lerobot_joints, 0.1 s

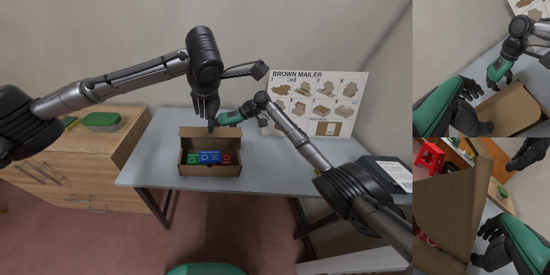R joints 62 20 -37 63 86 -81 -67, 594 -63 56, 1 21 -98, 1 98 21, 37, tips 15 21 125, 21 72 125, 4 73 125, -13 73 122, -28 75 109. L joints 98 24 -76 105 60 -96 75, 500 -14 211, -7 0 -100, -100 1 7, 56, tips 15 -11 124, 21 -83 125, 4 -83 125, -12 -84 121, -28 -85 109. Torso joints 216. Base. Head 0 34. Camera 157 0 470, 73 0 -69, 0 -100 0
{"right_j1.pos": 62.1, "right_j2.pos": 20.0, "right_j3.pos": -37.3, "right_j4.pos": 62.9, "right_j5.pos": 86.5, "right_j6.pos": -81.3, "right_j7.pos": -67.2, "right_grip.pos": 38, "right_thumb_x.pos": 15.2, "right_thumb_y.pos": 21.1, "right_thumb_z.pos": 124.9, "right_index_x.pos": 20.8, "right_index_y.pos": 72.4, "right_index_z.pos": 125.4, "right_middle_x.pos": 3.6, "right_middle_y.pos": 73.0, "right_middle_z.pos": 125.2, "right_ring_x.pos": -12.5, "right_ring_y.pos": 73.2, "right_ring_z.pos": 121.8, "right_little_x.pos": -27.7, "right_little_y.pos": 75.1, "right_little_z.pos": 109.4, "left_j1.pos": 98.0, "left_j2.pos": 24.0, "left_j3.pos": -75.7, "left_j4.pos": 105.5, "left_j5.pos": 59.9, "left_j6.pos": -96.4, "left_j7.pos": 75.3, "left_grip.pos": 59, "left_thumb_x.pos": 15.1, "left_thumb_y.pos": -11.4, "left_thumb_z.pos": 124.4, "left_index_x.pos": 21.1, "left_index_y.pos": -82.7, "left_index_z.pos": 125.4, "left_middle_x.pos": 4.1, "left_middle_y.pos": -83.1, "left_middle_z.pos": 125.2, "left_ring_x.pos": -12.5, "left_ring_y.pos": -84.1, "left_ring_z.pos": 121.1, "left_little_x.pos": -27.7, "left_little_y.pos": -85.3, "left_little_z.pos": 109.3, "t1.pos": 216.3, "forward.pos": 0.0, "left.pos": 0.0, "turn_left.pos": 0.0, "pan.pos": -0.1, "tilt.pos": 34.4}

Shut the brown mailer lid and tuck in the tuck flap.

{"right_j1.pos": 61.5, "right_j2.pos": 20.6, "right_j3.pos": -37.1, "right_j4.pos": 64.5, "right_j5.pos": 86.5, "right_j6.pos": -81.3, "right_j7.pos": -66.4, "right_grip.pos": 38, "right_thumb_x.pos": 15.2, "right_thumb_y.pos": 21.1, "right_thumb_z.pos": 124.9, "right_index_x.pos": 20.8, "right_index_y.pos": 73.2, "right_index_z.pos": 125.1, "right_middle_x.pos": 3.6, "right_middle_y.pos": 72.5, "right_middle_z.pos": 124.9, "right_ring_x.pos": -12.6, "right_ring_y.pos": 73.1, "right_ring_z.pos": 121.8, "right_little_x.pos": -27.6, "right_little_y.pos": 75.1, "right_little_z.pos": 109.3, "left_j1.pos": 97.2, "left_j2.pos": 25.5, "left_j3.pos": -77.8, "left_j4.pos": 110.6, "left_j5.pos": 59.4, "left_j6.pos": -96.4, "left_j7.pos": 79.3, "left_grip.pos": 60, "left_thumb_x.pos": 14.4, "left_thumb_y.pos": -10.1, "left_thumb_z.pos": 124.4, "left_index_x.pos": 21.1, "left_index_y.pos": -82.5, "left_index_z.pos": 125.4, "left_middle_x.pos": 4.0, "left_middle_y.pos": -82.6, "left_middle_z.pos": 125.2, "left_ring_x.pos": -12.5, "left_ring_y.pos": -84.0, "left_ring_z.pos": 121.1, "left_little_x.pos": -27.9, "left_little_y.pos": -85.8, "left_little_z.pos": 109.0, "t1.pos": 214.9, "forward.pos": -0.2, "left.pos": 0.0, "turn_left.pos": 0.0, "pan.pos": -0.1, "tilt.pos": 34.4}
